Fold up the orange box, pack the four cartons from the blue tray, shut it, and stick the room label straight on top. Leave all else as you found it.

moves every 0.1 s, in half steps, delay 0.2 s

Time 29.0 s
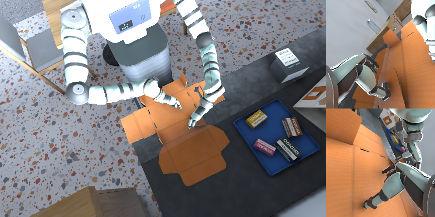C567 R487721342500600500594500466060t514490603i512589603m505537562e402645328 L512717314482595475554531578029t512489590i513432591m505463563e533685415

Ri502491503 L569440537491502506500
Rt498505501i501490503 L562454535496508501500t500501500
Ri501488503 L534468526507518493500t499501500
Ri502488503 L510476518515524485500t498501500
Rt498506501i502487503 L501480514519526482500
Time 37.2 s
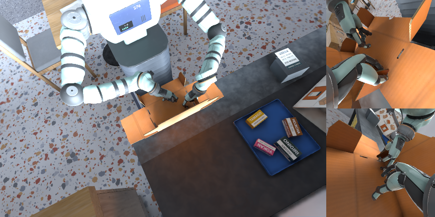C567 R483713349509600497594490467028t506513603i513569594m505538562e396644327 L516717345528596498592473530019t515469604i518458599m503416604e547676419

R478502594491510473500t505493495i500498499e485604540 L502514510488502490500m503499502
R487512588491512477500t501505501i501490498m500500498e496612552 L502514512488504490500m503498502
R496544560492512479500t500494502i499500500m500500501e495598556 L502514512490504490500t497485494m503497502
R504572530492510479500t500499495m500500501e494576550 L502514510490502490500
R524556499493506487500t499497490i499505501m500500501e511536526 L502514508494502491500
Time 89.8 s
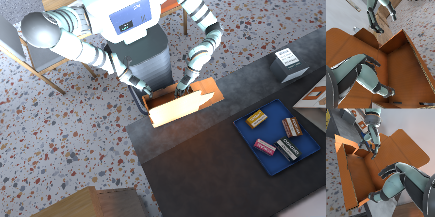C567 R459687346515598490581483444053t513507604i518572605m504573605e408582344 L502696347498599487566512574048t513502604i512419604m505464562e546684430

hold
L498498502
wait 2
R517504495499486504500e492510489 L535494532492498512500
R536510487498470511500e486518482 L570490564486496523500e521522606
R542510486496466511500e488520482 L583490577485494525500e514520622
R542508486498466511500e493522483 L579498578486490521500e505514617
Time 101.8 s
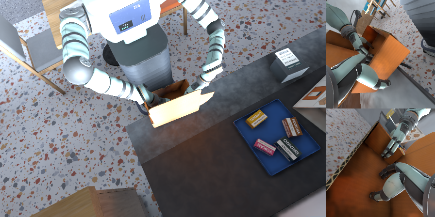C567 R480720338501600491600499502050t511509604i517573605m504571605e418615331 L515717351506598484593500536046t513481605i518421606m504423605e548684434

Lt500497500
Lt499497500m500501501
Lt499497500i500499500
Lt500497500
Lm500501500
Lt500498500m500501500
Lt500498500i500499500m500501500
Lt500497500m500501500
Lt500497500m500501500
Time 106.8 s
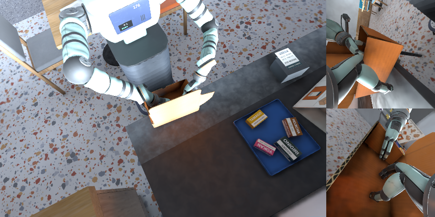C567 R480720338501600491600499502050t511509604i517573605m504571605e418615331 L514719351516589458593500536062t513493605i518418606m503418605e543693445

Lm500504500
Li500500501m500505500
Li500503502
Li500505502m500505500
L502510500498500498500i500505501
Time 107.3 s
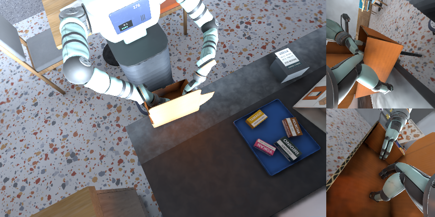C567 R480720338501600491600499502050t511509604i517573605m504571605e418615331 L514719351516589458593500536062t513493605i518416604m503421605e543693445

L505506497506500501500i500505500
L507500493517500505500i500504500m501503500
L506496489522500508500i500504500
L506490489524500509500i500504500
L506486489524498509500i500504500
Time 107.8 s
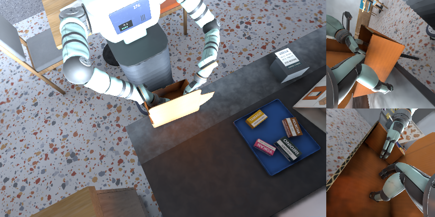C567 R480720338501600491600499502050t511509604i517573605m504571605e418615331 L515719351513593466593500536058t513493605i518422605m504424605e544691442

L506486491524498509500m500501499
L503490493515500505500i500503499
hold
Lm499499500
Li500501500
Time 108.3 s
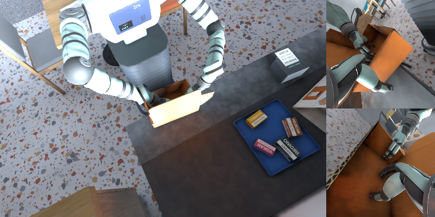C567 R480720338501600491600499502050t512509604i517573605m504571605e418615331 L516717349506598484593500536056t513493605i518425605m504425605e548684432

Lt500498500i500500501m499505501
Lt502485500m500510501
Lt501481501i500502501m499507503
Lt502482500i500514500m498507503
Lt502483499i502508502m498507503
Li502507502m498508502
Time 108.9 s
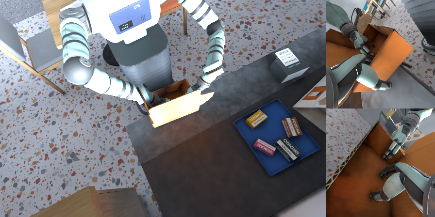C567 R480720338501600491600499502050t512509604i517573605m504571605e418615331 L516717349507598484593500536044t514483605i518425605m503429606e548684432

Lt501492499i503507501m499509501
L502500500t500494499i503507501m500509500
Lt500490497i502507501
L502502500502500500500t499489496i501507500
Li499510500
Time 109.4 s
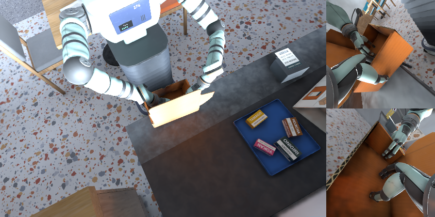C567 R480720338501600491600499502050t512509604i517573605m504571605e418615331 L515716349506598483593500536024t515470605i521433608m501434610e548684432

L502502500t498489496
Lt498487495
hold
L504500501
L506496501
L507494503
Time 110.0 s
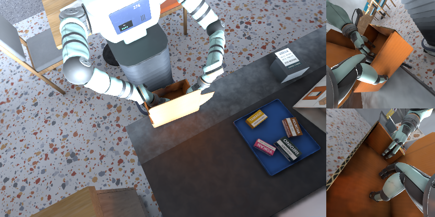C567 R480720338501600491600499502050t512510604i517573605m504571605e418615331 L515716349506598484593500536023t514469605i521433609m501434610e548684432

L507492505e498500502
L507490505
L507490505
L507490503
Lt498501500
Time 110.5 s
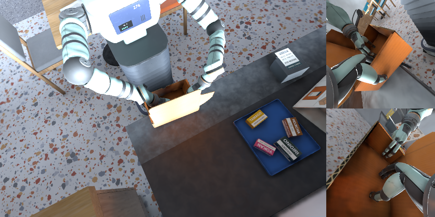C567 R480720337501600491600499502050t512510604i518573605m504571605e418614332 L516716350506599484593500536021t513465604i521432609m501432611e548684433

hold
L502494502
Lt499499500
Lt500496499
Lt500494498
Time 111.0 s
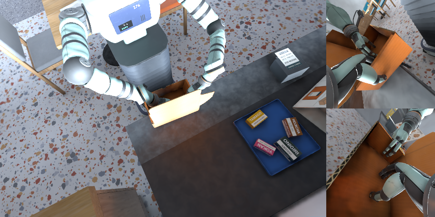C567 R480720337501600491600499502050t512510604i518573605m504571605e418614332 L517715350506599484593500536020t511466604i521433609m500433611e548683433

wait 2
L507494503t499501500
L511492506
L513492505t500499500
L516492507t500500501
R494520499 L516492507
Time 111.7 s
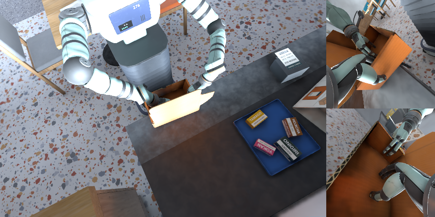C567 R480720338501600491600499502049t512511604i518575605m504571605e418614332 L517714351506599484593500536019t510465603i522433609m500433611e549683433

L513492505
hold
Lt500500499
R500498500500500500500 L500498500
hold
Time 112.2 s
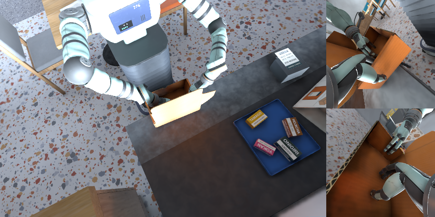C567 R481720338501600491600499502048t512514603i519578605m504571605e419614332 L519713351506599484593500536020t510465604i522432609m500432611e550682434

hold
Lt501497499i499507499
Lt502493498m500504500
R496502501 Lt503490497i499508500m500505500
R492512500 L503494505t503487496m500505500
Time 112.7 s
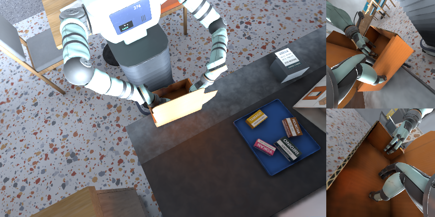C567 R481719338501600491600499502051t512509604i518574605m504571605e418614332 L519714351506599484593500536016t510467604i521438608m501438610e550682434

R488522500 L505492507t503486494i499508499
L507492507t503487495i499510499
R491522498500502502500 L507492505t503490496m501508499
Lt502491496
hold
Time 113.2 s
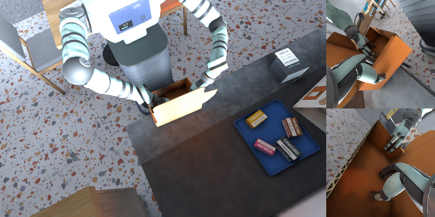C567 R480720338501600491600499502050t512511604i518576605m504571605e418615331 L520713353506599484593500536013t512462603i522435609m500436612e551682435

L504494501
L504494501498500500500
hold
L502494500500500500500
Lt503488493
Lt505479486
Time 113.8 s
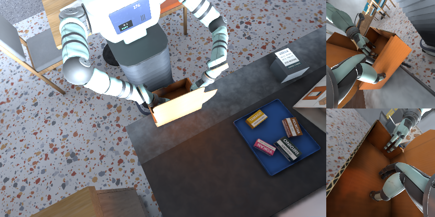C567 R480720338501600491600499502050t512511604i519576605m504571605e418615331 L520713353506598483593500536013t513461602i522435609m500435612e551682436

hold
hold
Lt504482488i498513499m501510498
hold
Lt504483489
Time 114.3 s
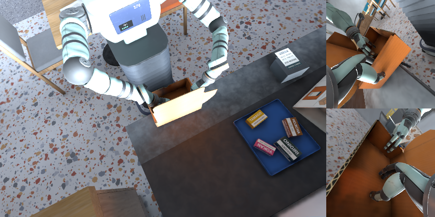C567 R480720338501600491600499502050t512511604i519575605m504571605e418615331 L521713353506598484593500536010t513458600i522435609m500435612e551682436

hold
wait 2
L502492500
L502492502
L504492501
L507490503
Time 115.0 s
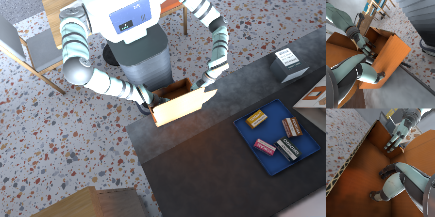C567 R480720338501600491600499502050t512511604i519576605m504571605e418615331 L521713353506598484593500536009t514457600i522435609m501436612e551682436

L507490503
L507490503
L507490503
L509490502
L509490502
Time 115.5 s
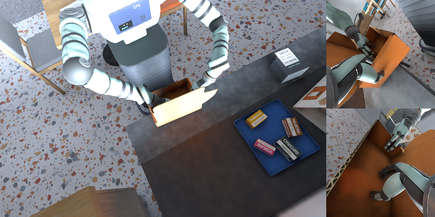C567 R480720338501600491600499502050t512512604i519576605m504571605e418614331 L522713353507598484593500536006t514455599i522435609m501436612e551682436

hold
hold
L504492501500500500500
L504494501
L504498501500500500500
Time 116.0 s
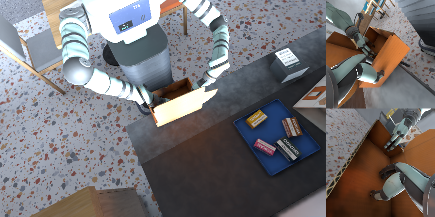C567 R480720338501600491600500502049t512513603i519578605m504571605e418614331 L522713353507598484593499536006t514454599i522435609m501436612e552681436

L504500501502502498500
L504502501501502496500
L504504501501500496500
L504506501
L504508501502500498500
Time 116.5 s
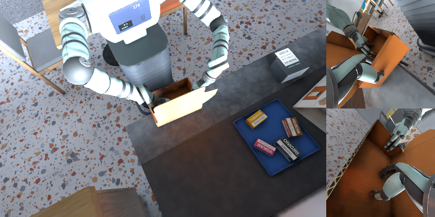C567 R480720338501600491600500502049t512513603i519578605m504571605e418615331 L522713353510598485593496536006t514454598i522435609m501436612e552681436

hold
L504506501502500498500
hold
hold
L504510501
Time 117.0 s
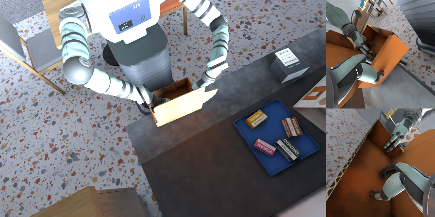C567 R480720338501600491600500502049t512513603i519578605m504571605e418615331 L522713353512598486593494536005t514453598i522435609m501436612e552680435

L502514502
L502516502
L504518501
L504520501
L504522499
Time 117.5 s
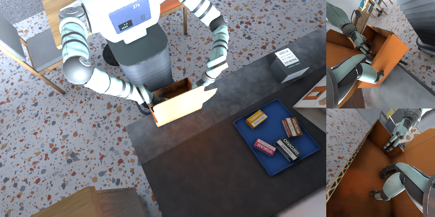C567 R480720338501600491600500502049t512513603i519578605m504571605e418615331 L522714354511598486593494536005t514453598i521435609m500436612e552681435

L504522499
hold
R493522497
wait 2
L502518500t502493496i499506499m501505499
L502514500t500500501i500501500m500501500
L502510500t500501500i500499500m500499500
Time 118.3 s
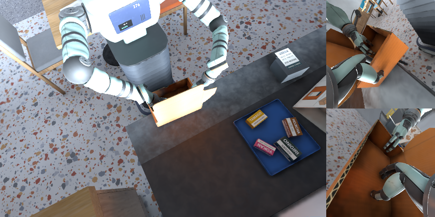C567 R480720338501600491600499502049t511513603i518578605m504571605e418615331 L522714353511598485593495536005t514453597i521435609m500436612e552681435

L500502498t500502500i500498500m500499500
L500496498t500502499m500498499
L498494498t500503500i499498499m500498499
L498490498t499515504i498496497m502495497
L496486499t499525506i498497495m503496496
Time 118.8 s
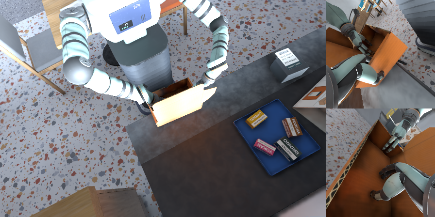C567 R480720338501600491600499502049t512513603i519577605m504571605e418615331 L523715354512598486593493536010t514455598i521432609m500433611e552681435

L495478503499496504500t499530506i497496497m503496496
L493468507498492511500t500530504i498494499m501495497
L494460509498488513500t500527502i499490501m501491498
L494460511498486513500t500522500i500487500m500487498
L496458513498484513500t500517498i500489500m500484499e509498523
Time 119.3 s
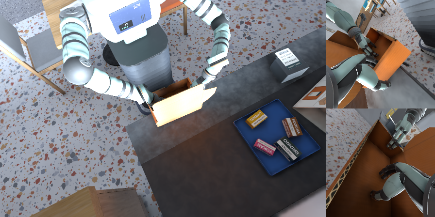C567 R480720338501600491600499502049t512513603i519577605m504571605e418615331 L522709355508599485592498540050t513489605i518427605m503427606e553680437

L503458514496482513500t500510498
L515462515496482513500i500495499m500494500
L530468516499484515500
L544476516499484516500
L556482515500486518500
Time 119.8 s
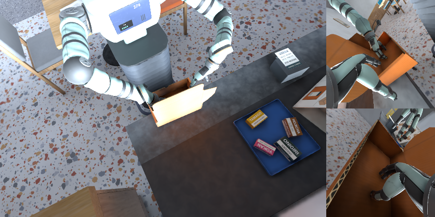C567 R480720338501600491600499502049t512513603i519577605m504571605e418615331 L523698359499599483583511554081t513510603i518412605m503410605e557678444

L560484517500486518500
L560484517499486516500e506496531
L559482511499488515500e504496520
L557482501498490513500
L554482485498492511500
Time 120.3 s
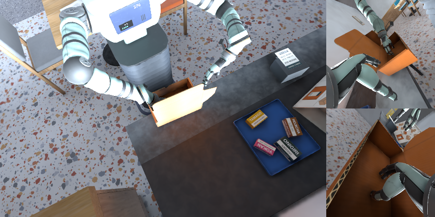C567 R480720338501600491600499502049t512513603i518577605m504571605e418615331 L539693364484597481572524565081t512510603i518411604m503410605e560676454

L552482473496494509500
L550480466495494507500
L544480465495494503500
L526488476496496501500
L508496490
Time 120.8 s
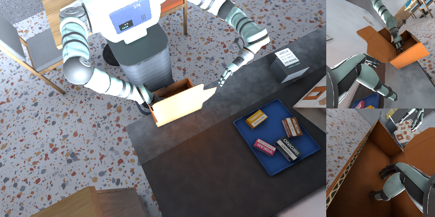C567 R480720338501600491600499502049t512512603i518577605m504571605e418615331 L554687359476594476565534568081t512510603i518411604m503410605e561673451

hold
L498498498
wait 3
L495500497
hold
hold
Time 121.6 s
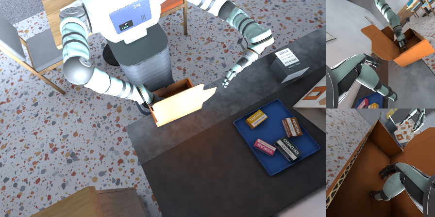C567 R480720338501600491600499502049t512512603i519577605m504571605e418615331 L556686357477594475564535568081t512510603i518411604m503410605e562672448

hold
L482498459
L461498428
L444500454500498500500
L435502501500492500500
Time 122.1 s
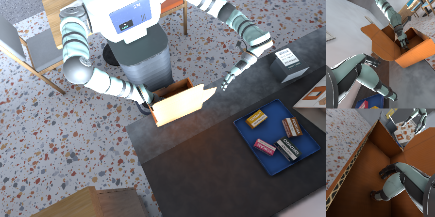C567 R480720338501600491600499502049t511512603i518577605m504571605e418615331 L553687351476594475564535568081t513510603i518411604m503410605e561672445

L440504538502482500500
L448506557504474497500e496526580
L447504553505468497500e492520573
L444502538505466497500
L441500522505468497500
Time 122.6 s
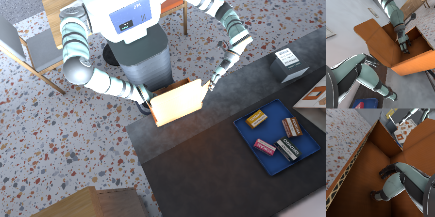C567 R480720338501600491600499502049t511512603i518577605m504571605e418615331 L539688357482595473553532579081t513510603i517410604m503410605e559677452

L437500513508468498500
L437498502506466499500e485522485
L435496493504466499500i503501500e477530466
L437496480504466499500i503500500e471532445
L440494467502466500500e461534428
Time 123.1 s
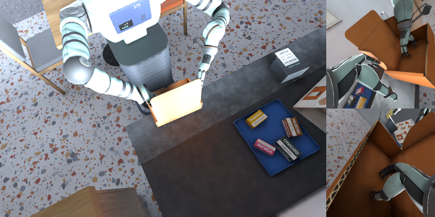C567 R480720338501600491600499502049t511512603i518577605m504571605e418615331 L523688362493596474524527593081t513510603i516411604m503410605e556680458

L446494454500464500500
L454496442500466498500i502498499
L466502423500470498500i501497499
L476506421498476498500
L480502484502498498500
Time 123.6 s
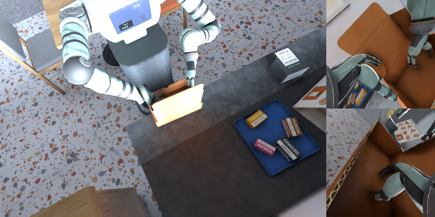C567 R480720338501600491600499502049t512512603i518577605m504571605e418615331 L510687351502596473492527596081t513510603i519413605m503410605e545689439

L482498555506520499500
L491496577508532500500i500499500
L498496572512536500500i499500500
L502496561512536498500
L502496551512534500500i499501501
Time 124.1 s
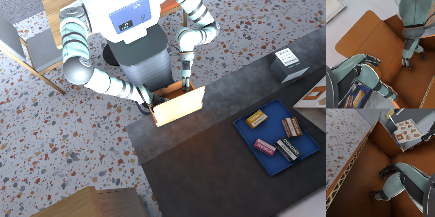C567 R480720338501600491600499502049t511512603i518577605m504571605e418615331 L506687357500597476501524597081t513510603i519409604m503411605e543690437

L500498529508520500500
L500498508504508499500
hold
hold
hold
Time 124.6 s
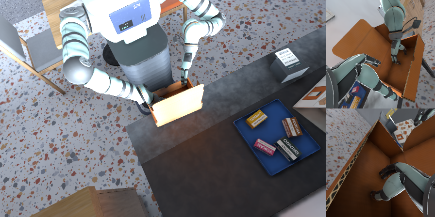C567 R480720338501600491600499502049t512512603i518577605m504571605e418615331 L506686366497598482520518596081t512510603i518412605m503411605e551685446

R503504504500498502500
R512488510500498500500t501492502i499497501m500503501
R515482511500510498500t501487501i500506501m500510501
R512482508501524496500t501483499i500512500m500516500
R505488507500532492500t501485498i500513498m500515499
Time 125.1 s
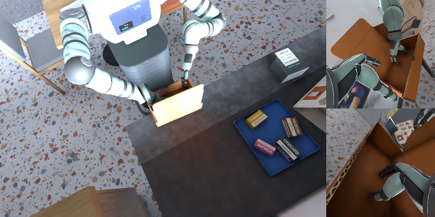C567 R482719338501600492600499501054t512506605i518574606m504573605e419614332 L506687365497598483520518596081t512510603i518413605m503411605e551685446

R503494505500536492500i500509498m500510499e511504504
R503500504502536491500
R506500501502536491500e496526493
R504500501502538491500
R502500502500538492500e496532493
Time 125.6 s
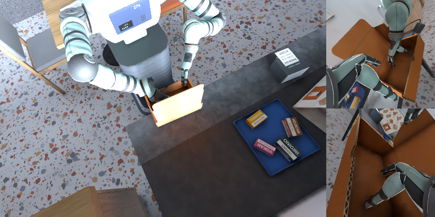C567 R485717340505600492595493470081t513490603i518589604m504590605e422613333 L506686366497598483520518596081t512510603i518413605m503411605e551685446

R503498504500536492500e492538491
R504498501502536491500
R511500485501530494500
R518500470499522496500
R522498457500512498500
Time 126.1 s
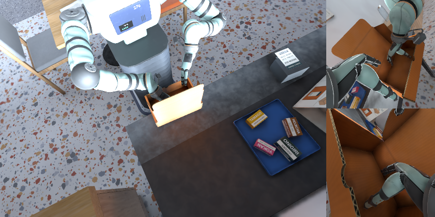C567 R487717339510599492578487439081t513490603i518589604m504590605e420621331 L506686366497598483520518596081t512510603i518413605m503411605e551685446

R522498449e509498504
R524498444e509496504
R522498445e507502503
R521496443e511506504
R522496447
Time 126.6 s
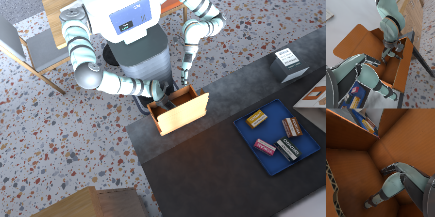C567 R493718326510599491573486433081t513490603i518589604m504590605e423622332 L506687366497598483520518596081t512510603i518413605m503411605e551685446

R512496469
hold
hold
hold
R498498500
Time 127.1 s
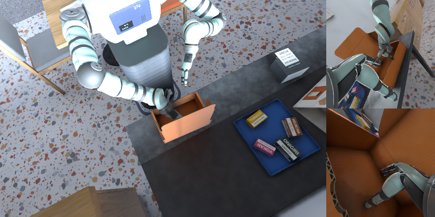C567 R497717316510599491573486433081t513490603i518589604m504590605e424623333 L506687366497598483520518596081t512510603i518413605m503411605e551685446

hold
hold
hold
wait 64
R489454518500502502500 L538504478500488500500t500493502i500503501m500503500
R481412536502504502500e489418508 L577512456498476500500t500491501i500508500m500508500
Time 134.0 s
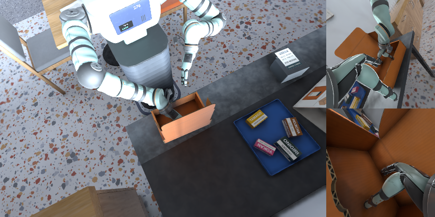C567 R497717316510599491573486433081t513490603i518589604m504590605e424623333 L506687366497598483520518596081t512510603i518413605m503411605e551685446

R476400545503508504500e491404518 L590514451498474500500i500511500m500512500
R470406545505512505500e493404528 L592514449498474498500t500495500m500511500
R452422536505512505500e476416521 L594514449498472498500t500496500m500505500
R433444522503512505500 L592516449498472498500t500499500i500501500m501500500
R411466505503512504500 L591514447497472496500t500491501i500506501m500502500
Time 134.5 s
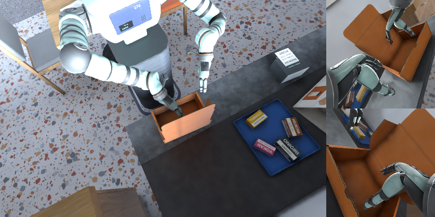C567 R491696326508599492569489428081t513490603i518589604m504590605e421603336 L528691353500598482499518598065t513501605i518424605m503423605e552685446

R394484492502512502500e406492478 L589514446497472496500t500498500i500500501m500502500
R388492490500512502500e388520471 L589512447498472498500t500496500i500503500
R386494490500512502500e380522479 L591512447498472498500t500490500i500506500m500504500
R388494490500512500500e378522492 L592514449498472498500t501483499i500511499m500506499
R390494489500512500500e376522504 L590514449497472496500t500503500i500496500m500499500
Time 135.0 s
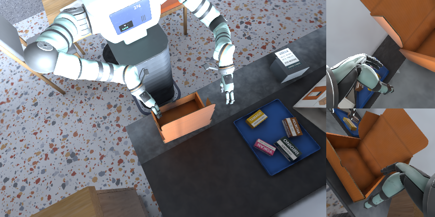C567 R465690326505600493560491421081t513490603i518589604m504590605e400597333 L553695338504598481474519595057t513496605i518427606m504425605e551683439

R388494490500512502500e375524519 L592514449497472496500m500497500
R388494490500512502500e368530532 L592514449498474498500i500491500
R390494489500512502500e365532547 L592512449498474498500
R390494489500512502500e378526563 L584510453497474496500
R390494491500512500500e385526580 L551506471497484496500
